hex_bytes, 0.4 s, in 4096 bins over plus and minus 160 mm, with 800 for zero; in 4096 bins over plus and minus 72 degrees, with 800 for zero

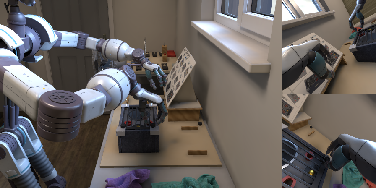R 38 566 1109, 4 100 -2, 100 -4 7, 30, tips 21 33 153, 34 83 155, 9 84 154. L 92 554 1548, 31 88 -35, -57 47 67, 58, tips 22 -18 153, 34 -97 155, 9 -97 155. Base. Camera 1588, -1 37 93, 100 3 0

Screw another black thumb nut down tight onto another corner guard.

7F28008077FB825471C14800800800800800800800800800800800800800800800829800800800800800800800800800800800800
